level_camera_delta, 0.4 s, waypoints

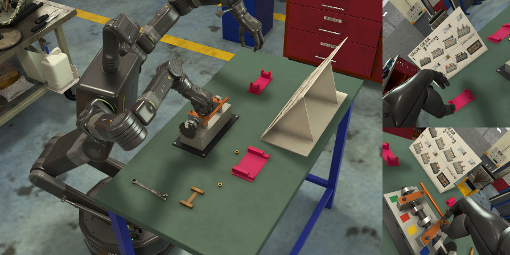R -38 1125 1335, -1 100 0, 99 1 -15, 1, tips 15 36 124, 16 57 126, 7 45 63, -10 43 56, -22 42 51. L 165 1057 1663, 0 100 0, -82 0 58, 46, tips 14 -16 125, 24 -76 125, 6 -77 125, -10 -40 66, -21 -39 59. Camera 2119, -5 67 74, 100 7 0

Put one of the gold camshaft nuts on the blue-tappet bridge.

R500501501499601500499t505514495i502485495m500500500r500500500l500500500 L500501500500500500501t500500499i500500500m500500500r500500499l500500500
